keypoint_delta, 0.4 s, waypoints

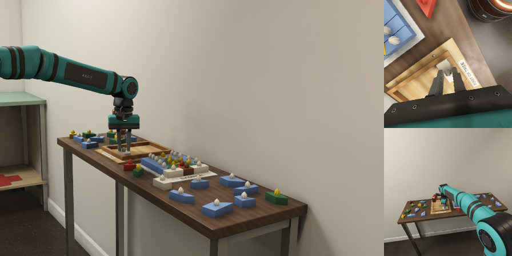R -242 391 1606, 0 100 0, -97 0 -23, 21. Camera 437, 0 19 98, 100 -3 0

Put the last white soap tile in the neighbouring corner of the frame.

R522472460506500501493500498
